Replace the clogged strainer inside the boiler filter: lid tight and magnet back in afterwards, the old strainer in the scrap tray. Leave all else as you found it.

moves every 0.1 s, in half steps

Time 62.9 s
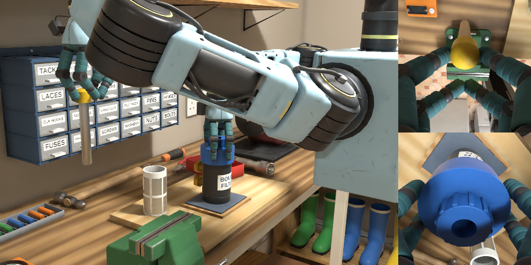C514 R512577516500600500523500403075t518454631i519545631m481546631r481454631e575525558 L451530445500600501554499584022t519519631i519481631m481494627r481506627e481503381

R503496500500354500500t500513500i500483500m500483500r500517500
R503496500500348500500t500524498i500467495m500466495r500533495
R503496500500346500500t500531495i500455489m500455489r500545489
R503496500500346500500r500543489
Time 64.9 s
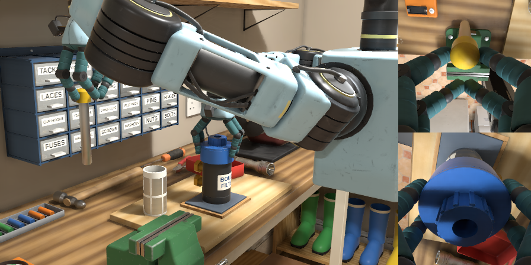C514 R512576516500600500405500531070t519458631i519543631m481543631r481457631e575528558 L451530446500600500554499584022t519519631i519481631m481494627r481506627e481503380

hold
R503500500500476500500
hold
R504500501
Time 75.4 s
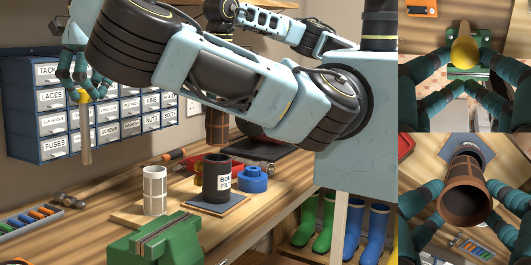C514 R512546518499600500510500401038t519473630i519527631m481528631r481472631e577508556 L451530445500600501554499584022t519519631i519481631m481494627r481506627e481503381

R527486605500536500500e552502527
R531500629500544500500
R536504645501548499500
R538506649501550499500
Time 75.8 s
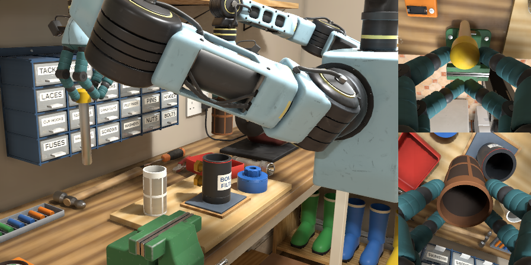C514 R516543538499600499487499401038t519473630i519527631m481528631r481472631e587509560 L451530446500600501554499584022t519519631i519481631m481494627r481506627e481503381

R538508646501550499500
R536514639501550499500
R531528615501546499500
R525542590503544500500
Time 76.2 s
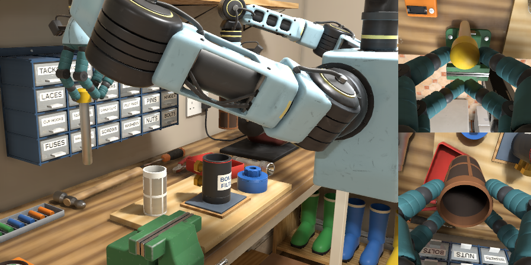C514 R522545560500600499460499408038t519473630i519527631m481528631r481472631e595512564 L451530446500600501554499584022t519519631i519481631m481494627r481506627e481503381

R517552555503536500500
R509550531503528500500
R506536511
hold
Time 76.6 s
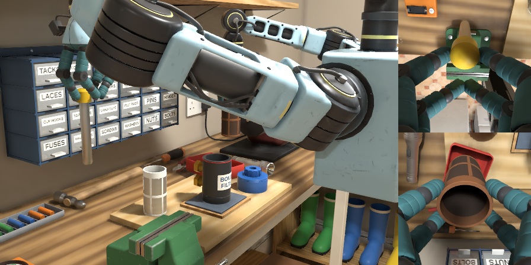C514 R523553568500600500445500417038t519473630i519527631m481528631r481472631e598516565 L451530446500600500554499584022t519519631i519481631m481494627r481506627e481503381

R503506500500504500500
hold
hold
hold
hold
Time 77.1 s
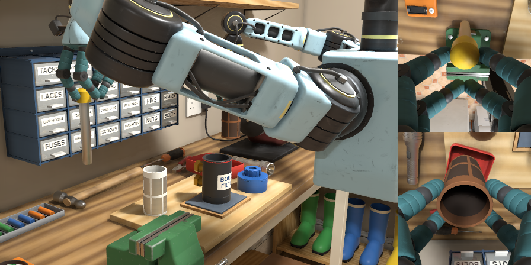C514 R524554568500600500443500418038t519473630i519527631m481528631r481472631e598516565 L451530446500600500554499584022t519519631i519481631m481494627r481506627e481503381

Rt499513497i501478493m501477493r501522493
R503500497i501478493m501477493r501522493
Ri501478493m501477493r501522493
Ri501478493m501477493r501522493
Ri501478493m501477493r501522493
Ri501478493m501477493r501522493
Ri501478493m501477493r501522493
Ri501478493m501477493r501522493
R496502502i501478493m501477493r501522493
R483510512i502478493m502477493r502522493
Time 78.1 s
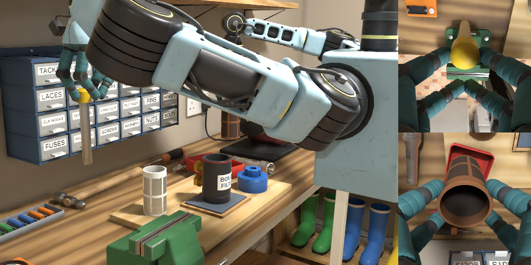C514 R523555568500600500443500418038t519473630i519527631m481528631r481472631e598516565 L451530446500600500554499584022t519519631i519481631m481494627r481506627e481503381

R467526523i502478493m502477493r502522493
R447544535i502478493m502477493r502522493
R442566538501500501500i502478493m502477493r502522493
R448588534i502478493m502477493r502522493
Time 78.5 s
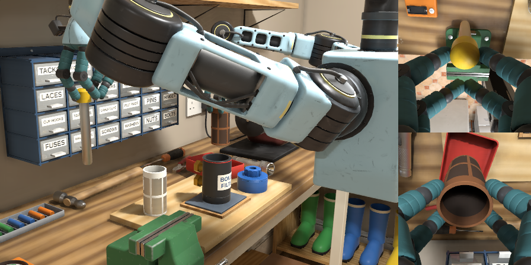C514 R515562573501600499443499418038t519473630i519527631m481528631r481472631e591518564 L451530446500600500554500584022t519519631i519481631m481494627r481506627e481503381

R467602523i502478493m502477493r502522493
R485608513i502478493m502477493r502522493
R496600507i502478493m502477493r502522493e494532500
R501582501i502478493m502477493r502522493
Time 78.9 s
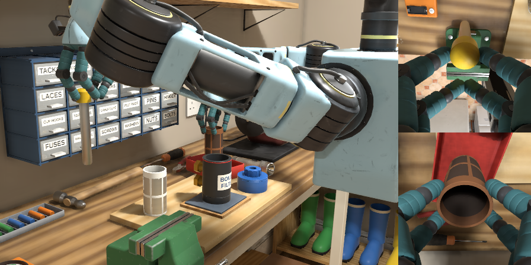C514 R511579576501600499443500418038t519473630i519527631m481528631r481472631e587524563 L451530446500600500554499584022t519519631i519481631m481494627r481506627e481503380

R503556500i502478493m502477493r502522493
Ri502478493m502477493r502522493
Ri502478493m502477493r502522493
Ri502478493m502477493r502522493
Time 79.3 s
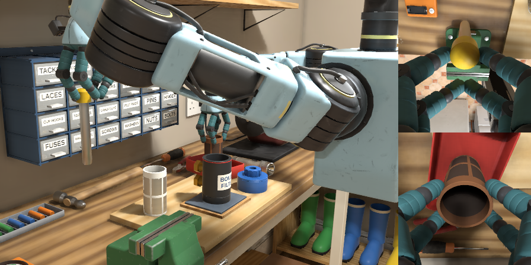C514 R511585576500600500443500418038t519473630i519527631m481528631r481472631e587526563 L451530446500600500554499584022t519519631i519481631m481494627r481506627e481503380

Ri502478493m502477493r502522493
Ri502478493m502477493r502522493
R501500499i502478493m502477493r502522493
Ri502478493m502477492r502522493
R501502499i502478493m502477492r502522493
R503506500i502478493m502477493r502522493
R503510500i502479493m502477493r502522493
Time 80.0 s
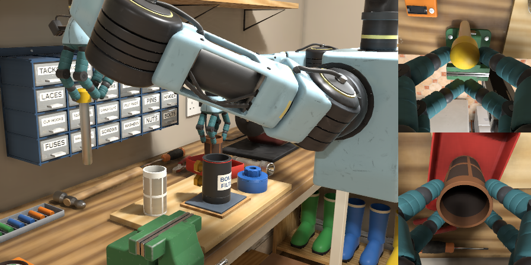C514 R511585576500600500443500418038t519473630i519527631m481528631r481472631e587526563 L451530446500600501554499584022t519519631i519481631m481494627r481506627e481503381

R503498500i502479494m502478493r502523493
Ri502479494m502478493r502522493
Ri502479494m502478493r502523493
Ri502479494m502478493r502522493
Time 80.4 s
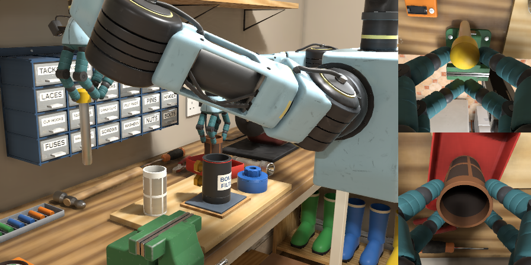C514 R511585576500600500443500418038t519473630i519527631m481528631r481472631e587526563 L451530446500600500554499584022t519519631i519481631m481494627r481506627e481503381

Ri502479494m502478493r502522493
Ri502479494m502478493r502522493
Rt499509498i502485496m502484496r502516496
Rt500503499i500496499m500495499r500505499
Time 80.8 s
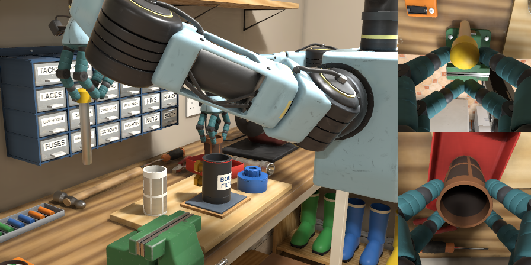C514 R511585576500600500443500418039t519473630i519527631m481528631r481472631e587526563 L451530446500600500554499584022t519519631i519481631m481494627r481506627e481503381

R503492500t500499500i500501500m500501500r500499500 Li501520492
R503474500500496500500t500497500i500503500m500503500r500497500 Li501520492
R503450497500494500500t500495500i500505500m500505500r500495500 Li501520492
R498430490500488500500t500483500i500517500m500516500r500484500 Li501520492
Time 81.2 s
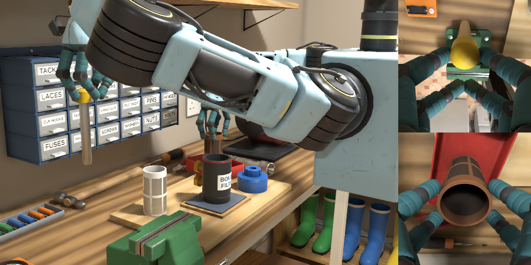C514 R511580576500600500445500416047t519469630i519531631m481532631r481468631e587525563 L451530446500600500554500584022t519519631i519481631m481494627r481506627e481503381

R492424476500482500500t500484500i500516500r500484500 Li501520492
R479440450500476500500t500489500i500511500m500511500r500489500 Li501520492
R465462420500474500500t500497500i500504500m500504500r500496500 Li501520492
R449482388500470500500 Li501520492
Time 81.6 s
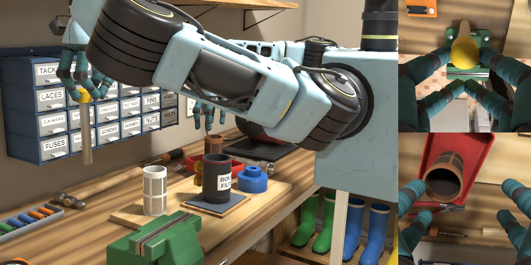C514 R507571568500600500456500410073t519455631i519544631m481544631r481455631e585521562 L451530446500600500554500584022t519519631i519481631m481494627r481506627e481503381

R439492367500468500500 Li501520492
R433498353500466500500 Li501520492
R431500349500464500500 Li501520492
R430500348500464500500 Li501520492
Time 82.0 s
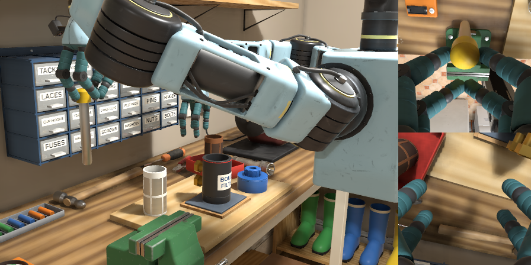C514 R496571545500600501474501403073t519455631i519545631m481544631r481455631e573520556 L451530446500600500554500584022t519519631i519481631m481494627r481506627e481503381

R430500348499464501500 Li501520492
R430498348499464501500 Li501520492
R433498347499464501500 Li501520492
R434498352499466501500 Li501520492
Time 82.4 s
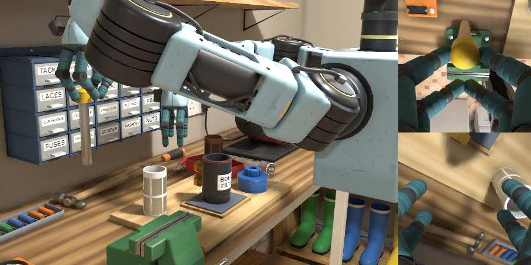C514 R485571523501600500492501400073t519455631i519545631m481544631r481455631e558520544 L451530445500600500554500584022t519519631i519481631m481494627r481506627e481503381

R439500361499468501500 Li501520492
R449500388500474503500 Li501520492
R464500419500480503500 Li501520492
R482498455 Li501520492
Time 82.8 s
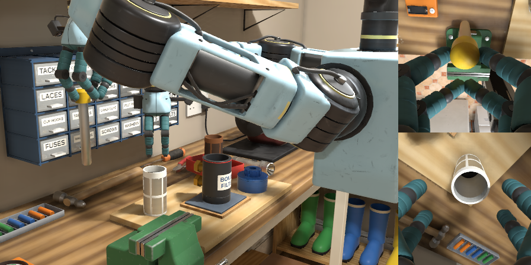C514 R475571502501600500509500400073t519455631i519545631m481544631r481455631e548520528 L451530445500600501554499584022t519519631i519481631m481494627r481506627e481503381

R494498480 Li501520492
Li501520492
Li501520492
Li501520492
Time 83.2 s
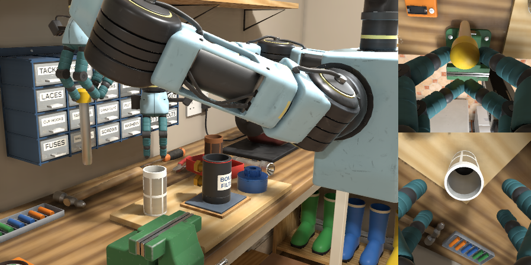C514 R474571501500600500510500400073t519455631i519545631m481544631r481455631e547520525 L451530446500600500554499584022t519519631i519481631m481494627r481506627e481503381

Li501520492
Li501520492
Li501520492
R506498503 Li501520492
Li501520492
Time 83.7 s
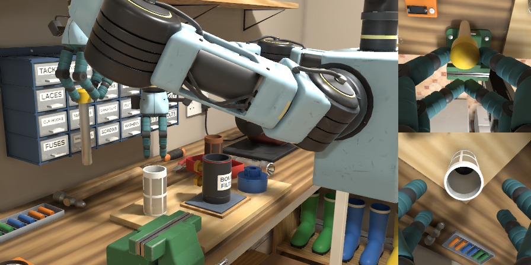C514 R474571501500600500510500400073t519455631i519545631m481544631r481455631e547520525 L451530445500600501553499584022t519519631i519481631m481494627r481506627e481503381

R506498503 Li501520492
Li501520492
Li501520492
Li501520492
Rt500502500i500499500m500499500r500501500 Li501520492
R504508501t500506500i500495500m500495500r500505500 Li501520492
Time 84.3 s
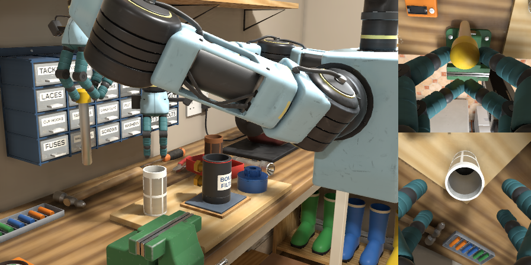C514 R474571501500600500510500400072t519456631i519544631m481544631r481456631e547520526 L451530445500600501554499584022t519519631i519481631m481494627r481506627e481503381

R503522500 Li501520492
R503544500t500506500i500495500m500495500r500505500 Li501520492
R503566500t500501500i500499500m500499500r500501500 Li501520492
R503572500t500505500i500492500m500493500r500507500 Li501520492
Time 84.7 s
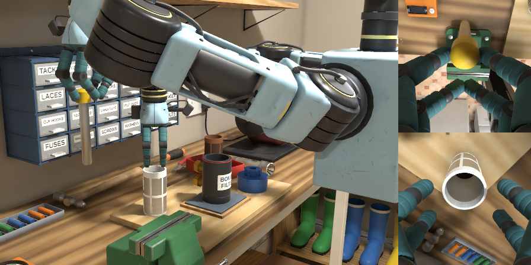C514 R474578501500600500510500400062t519462631i519540631m481540631r481460631e547523526 L451530445500600501554499584022t519519631i519481631m481494627r481506627e481503381

R501562501t500501500i500499500m500499500r500501500 Li501520492
R503542500t500505500i500492500m500492500r500508500 Li501520492
R503522500t500499500i500501500m500501500r500500499 Li501520492
Ri500501500m500501500r500499500 Li501520492
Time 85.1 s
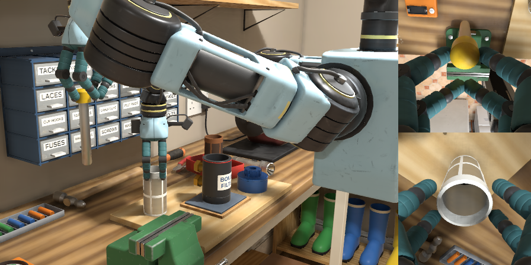C514 R473585501500600500510500400055t519465631i519535631m481535631r481465631e546527526 L451530445500600501554499584022t519519631i519481631m481494627r481506627e481503381

Ri500502500m500502500r500498500 Li501520492
Li501520492
Li501520492
Rt500505500i500495500m500495500r500505500 Li501520492
Li501520492
R504498501t500505500i500495500m500495500r500505500 Li501520492
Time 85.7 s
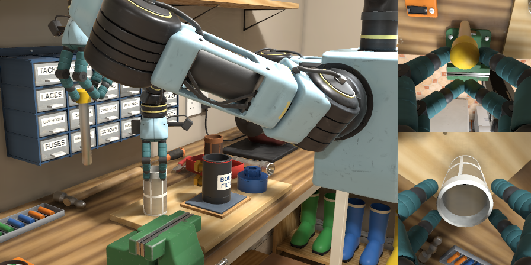C514 R473586501500600500510500400050t519467631i519533631m481533631r481467631e547527526 L451530445500600501554499584022t519519631i519481631m481494627r481506627e481503381

Rt500505500i500495500m500495500r500505500 Li501520492
Rt500505500i500495500m500495500r500505500 Li501520492
Ri500495500m500495500r500505500 Li501520492
Rt500499500i500499500m500499500r500505500 Li501520492
Rt500503500i500495499m500494499r500505499 Li501520492
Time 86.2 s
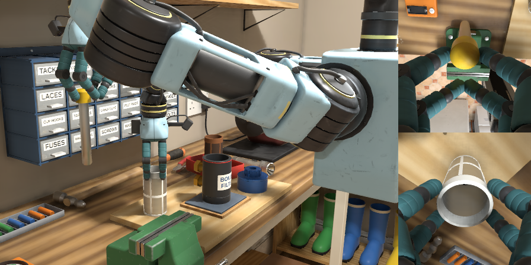C514 R473586501500600500510500400044t519470631i519530631m481530631r481471631e547527526 L451530445500600501554499584022t519519631i519481631m481494627r481506627e481503381

Rt500509498i500485496m500485496r500514496 Li501520492
Rt500515496i500477493m500477493r500522493 Li501520492
Rt500515496i500476493m500476493r500523493 Li501520492
Li501520492
Li501520492
Li501520492
Li501520492
Li501520492
Li501520492
R504492501500488500500 Li501520492
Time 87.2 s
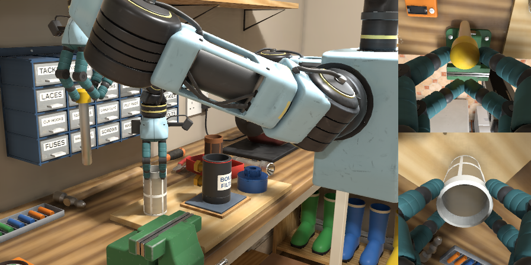C514 R473586501500600500510500401039t519473630i519528631m481528631r481472631e547527526 L451530445500600501554499584022t519519631i519481631m481494627r481506627e481503381

R504480501500468500500 Li501520492
R504460501499436501500 Li501520492
R504442501499404501500 Li501520492
R504426498500378500500 Li501520492
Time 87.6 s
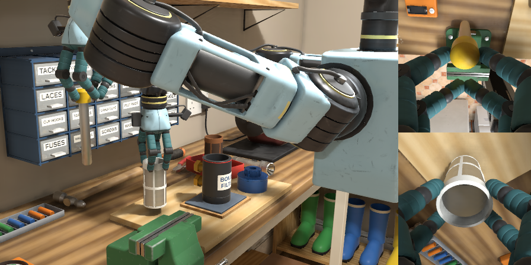C514 R473579501500600500546500411039t519473630i519528631m481527631r481472631e547525526 L451530445500600501554499584022t519519631i519481631m481494627r481506627e481503381

R504418498500360500500 Li501520492
R506414500500352500500 Li501520492
R509416503500348500500 Li501520492
R514422505500348500500 Li501520492
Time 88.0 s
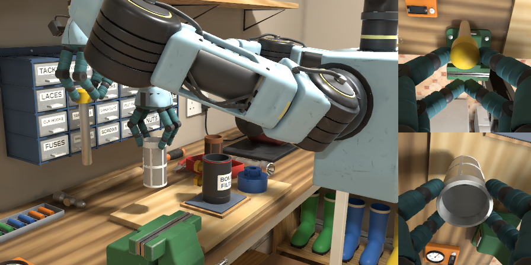C514 R474567501500600500593500463039t520473630i519528631m481527631r481472631e547519525 L451530445500600501554499584022t519519631i519481631m481494627r481506627e481503381

R520428508500346500500 Li501520492
R529436511500346500500 Li501520492
R536446512500346500500 Li501520492
R543454516500348500500 Li501520492
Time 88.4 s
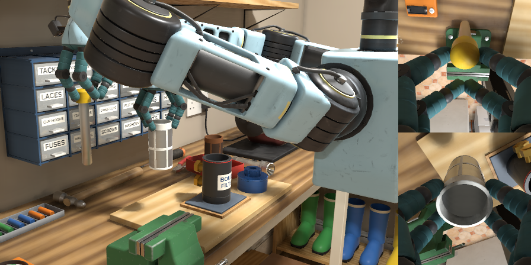C514 R478556503500600500583500556039t520473630i519528631m481527631r481472631e549515527 L451530445500600501554499584022t519519631i519481631m481494627r481506627e481503381

R550462520499348501500 Li501520492
R560472524499348501500 Li501520492
R569480527500346500500 Li501520492
R574488529500346500500 Li501520492
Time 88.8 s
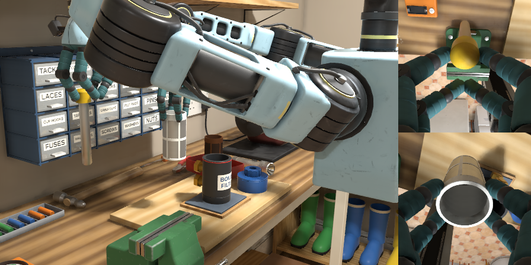C514 R487551506499600500512500599039t520473630i519528631m481527631r481472631e554514537 L451530445500600501554499584022t519519631i519481631m481494627r481506627e481503381

R580494532500346500500e550496564 Li501520492
R584500533500346500500e560492565 Li501520492
R587502533501348499500e562498562 Li501520492
R586502532500350497500e558508555 Li501520492
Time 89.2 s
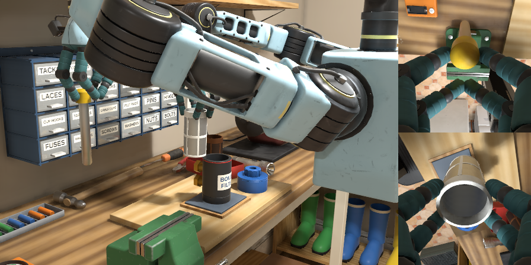C514 R500551512499600500432499573039t520473630i519528631m481527631r481472631e564513548 L451530445500600501553499584022t519519631i519481631m481494627r481506627e481503381

R581500531500356497500e561500549 Li501520492
R571502527500374497500e553498540 Li501520492
R556502523500402497500 Li501520492
R539502515499436499500 Li501520492
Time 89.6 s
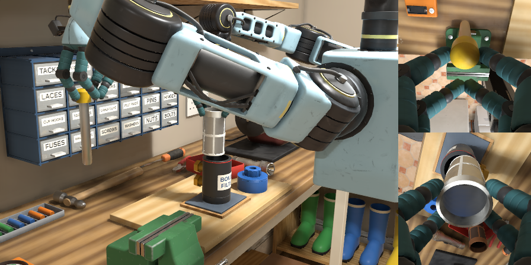C514 R509551515499600500402499520039t520473630i519528631m481527631r481472631e573513555 L451530445500600501554499584022t519519631i519481631m481494627r481506627e481503381

R521500507499466499500 Li501520492
Li501520492
Li501520492
Li501520492
Li501520492
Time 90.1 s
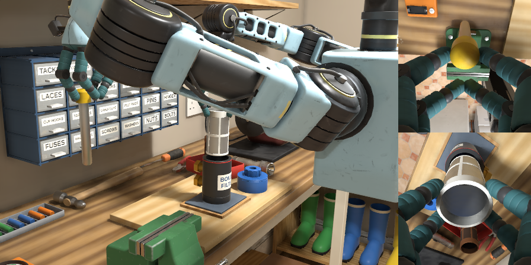C514 R512551516500600499400500505039t520473630i519528631m481527631r481472631e575514556 L451530445500600501554499584022t519519631i519481631m481494627r481506627e481503381

Li501520492
Li501520492
R503502500 Li502520492
R503506500 Li502520492
R503510500t499514496i501477493m501478493r501523493 Li502520492
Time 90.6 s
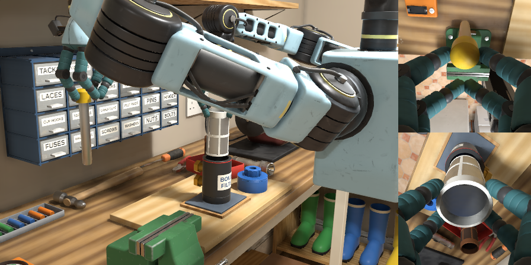C514 R512552516500600499400500505039t520473630i519528631m481527631r481472631e575514556 L451530445500600501554499584022t519519631i519481631m481494627r481506627e481503381

R504512501 Li502520492
R504512501 Li502520492
R504512498 Li502520492
R504512498 Li502520492
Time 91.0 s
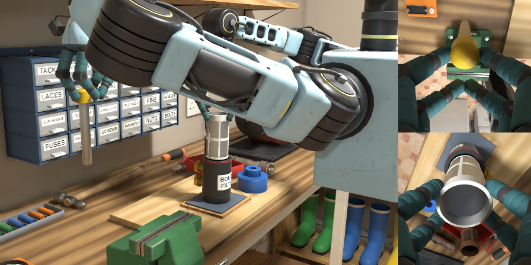C514 R512554516500600499400500505039t519473630i519528631m481527631r481473631e575515556 L451530445500600501554499584022t519519631i519481631m481494627r481506627e481503381

R504512498 Li502520492
R503512500 Li502520492
Li502520492
Ri501477493m501478493r501523493 Li502520492
